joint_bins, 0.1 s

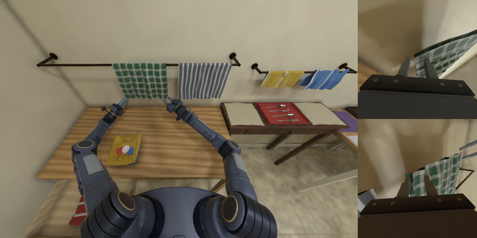R joints 23 110 91 69 -163 11 -138, 738 91 1032, 77 64 0, -64 77 5, 34. L joints 45 86 44 30 58 66 -58, 745 396 1018, 78 -55 31, -43 -11 89, 34. Torso joints 586. Base. Head 0 49. Camera 53 2 1597, 66 0 -75, 0 -100 0

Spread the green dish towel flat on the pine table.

126 130 130 124 132 126 122 79 125 130 128 123 128 128 130 79 130 128 128 128 128 128
